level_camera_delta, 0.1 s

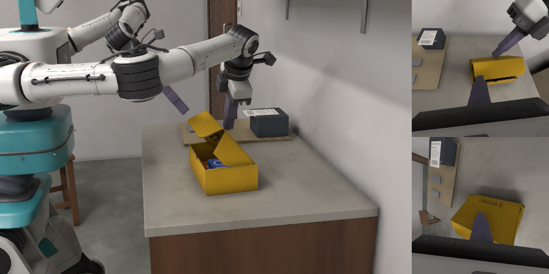R 54 342 1178, -11 89 44, 21 46 -86, 0. L -69 312 1232, 62 78 2, 19 -13 -97, 0. Base. Camera 1337, -1 31 95, 100 2 0

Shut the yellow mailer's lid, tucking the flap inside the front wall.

R501505500 L516506451487504523501 B500500500
